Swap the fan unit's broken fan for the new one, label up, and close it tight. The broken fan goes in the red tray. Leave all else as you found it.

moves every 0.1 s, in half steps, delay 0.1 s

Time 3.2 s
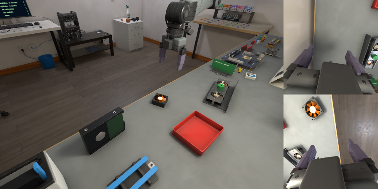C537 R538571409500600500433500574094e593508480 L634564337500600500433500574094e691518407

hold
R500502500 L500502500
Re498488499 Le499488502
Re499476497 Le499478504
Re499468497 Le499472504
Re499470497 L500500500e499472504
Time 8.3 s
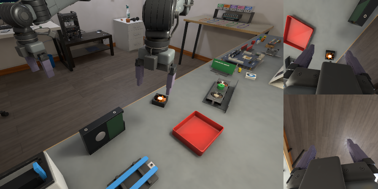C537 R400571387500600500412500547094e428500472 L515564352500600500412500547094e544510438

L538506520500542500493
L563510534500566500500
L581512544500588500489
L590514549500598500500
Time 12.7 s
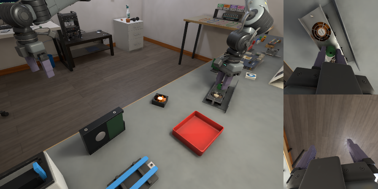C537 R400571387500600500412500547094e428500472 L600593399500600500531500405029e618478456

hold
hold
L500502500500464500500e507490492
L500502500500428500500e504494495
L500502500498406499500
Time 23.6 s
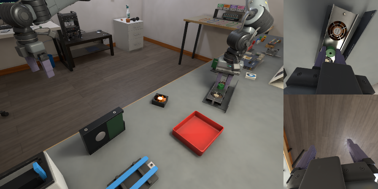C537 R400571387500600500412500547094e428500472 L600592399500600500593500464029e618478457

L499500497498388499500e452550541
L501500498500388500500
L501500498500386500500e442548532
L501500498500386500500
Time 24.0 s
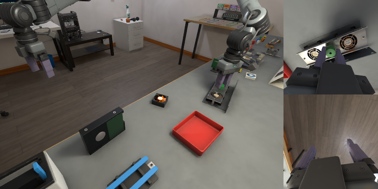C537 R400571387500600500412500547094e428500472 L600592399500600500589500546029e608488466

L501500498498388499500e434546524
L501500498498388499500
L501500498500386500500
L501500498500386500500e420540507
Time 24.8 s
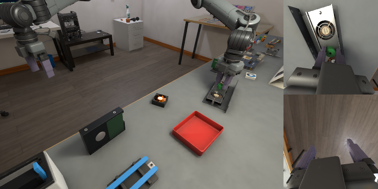C537 R400571387500600500412500547094e428500472 L600592399500600500440500580029e577506472

L501500498500386500500
L501500498500386500500
L501500498498388499500
L499500497498388499500
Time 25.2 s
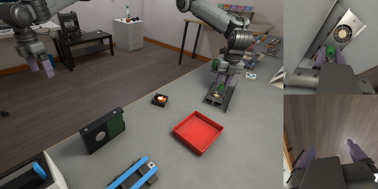C537 R400571387500600500412500547094e428500472 L600592399500600501400500507029e560510469

L499500497498388499500
L499500497498388499500
L499500497500386500500
L499500497499386502500
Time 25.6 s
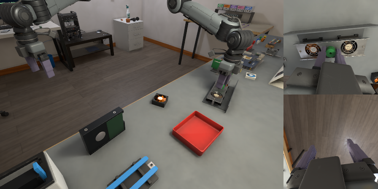C537 R400571387500600500412500547094e428500472 L600592399500600500429500429029e549511467

L499500497497388501500
L499500497498388499500
L499500497498388499500
L499498497498386499500
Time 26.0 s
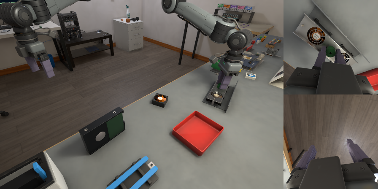C537 R400571387500600500412500547094e428500472 L600592399500600501508501400029e542512463

L499498496497386501500
L499498496497388501500
L499498496498388499500
L499498496498386499500
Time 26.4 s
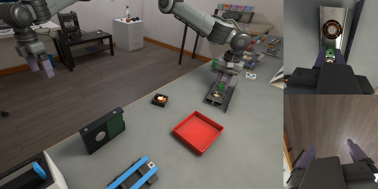C537 R400571387500600500412500547094e428500472 L600592399500600501581500441029e537511456

L499498496498388499500
L501498496498388499500
L501498496498388499500e479486433
L501498496498386499500
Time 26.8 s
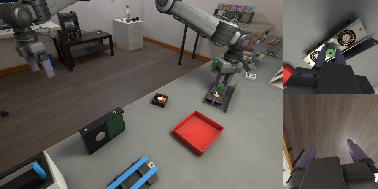C537 R400571387500600500412500547094e428500472 L600592399500600500597500523029e533510443

L501498496498390499500
L501498496500410500500e487480440
L501498496500434500514
L501498496500464500500
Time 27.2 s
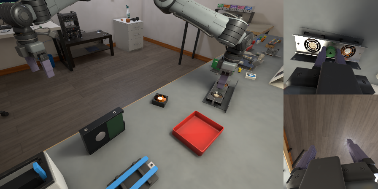C537 R400571387500600500412500547094e428500472 L600592399500600500552500585029e530506429

hold
hold
hold
hold
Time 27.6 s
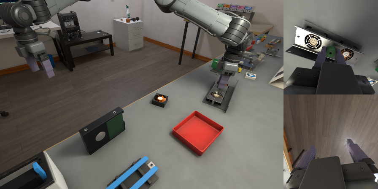C537 R400571387500600500412500547094e428501472 L600592399499600500537500593036e529504426

L501500503501500498500
hold
L500500500
hold
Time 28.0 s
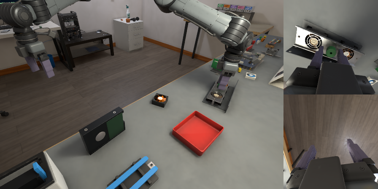C537 R400571387500600500412500547094e428500472 L600592399500600500537500593043e529504426

hold
L502498501500534500500
L502494501500572500500
L499496502500594500500e512522569
L498500499500606500500
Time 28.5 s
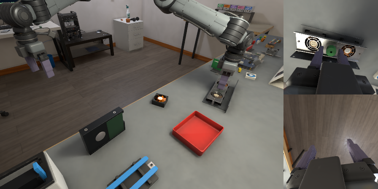C537 R400571387500600500412500547094e428500472 L600591399500600500561500580043e530506430

L497502501500610500500
L500500500499612502500
L500500500499612502500
L500500500498610499500
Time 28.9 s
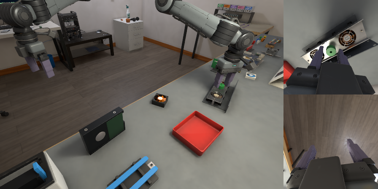C537 R400571387500600500412500547094e428500472 L600591399500600500600500509043e534510446

L500500500498610499500
L500500500500612500500
L500500500500610500500
L500500500499610502500
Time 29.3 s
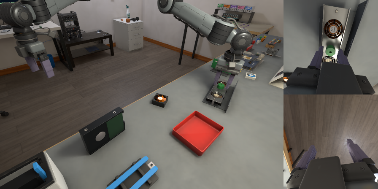C537 R400571387500600500412500547094e428500472 L600591399500600500572500430043e537511456

L500500500499610502500
L501498498498612499500
L500500500498612499500
L500500500500610500500e529500522
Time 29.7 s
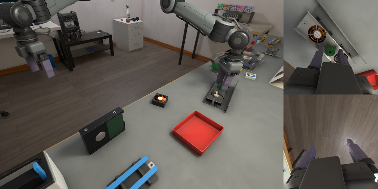C537 R400571387500600500412500547094e428500472 L600591399500600500494500400043e541511463

L500500500500610500500
L500500500499610502500
L498500499499610502500
L501500498500612500500
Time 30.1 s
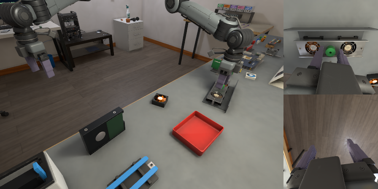C537 R400571387500600500412500547094e428500472 L600591399500600500421500439043e548511467

L502500501500612500500
L500500500500610500500
L498500499500610500500
L500500500502610501500
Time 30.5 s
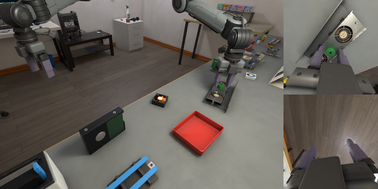C537 R400571387500600500412500547094e428500472 L600591399501600500402501520043e558510470

L503500499501610503500
L501500498499610502500
L500500500500610500500
L499500502500610500500
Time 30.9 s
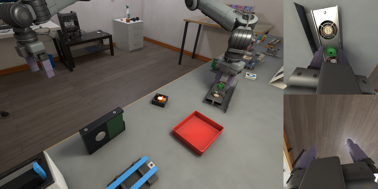C537 R400571387500600500412500547094e428500472 L600591398500600500451500587043e574507472

L500500500499612502500e580464498
L500500500499612502500
L500500500500610500500e571460487
L500498500500610500500
